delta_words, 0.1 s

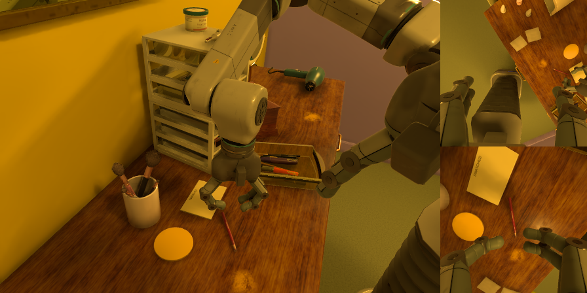R 43 447 418, 0 100 0, 99 0 16, 28, tips 0 -23 130, 12 22 131, -12 22 131. L 157 195 153, 0 100 0, -53 0 85, 126, tips 0 75 145, 12 -74 147, -12 -74 147. Camera 1335, 2 57 82, 100 -4 0

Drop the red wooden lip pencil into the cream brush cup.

R right 1 down 23 near 1 ccw 5 close 1t500499500i500500500m500500500 L right 0
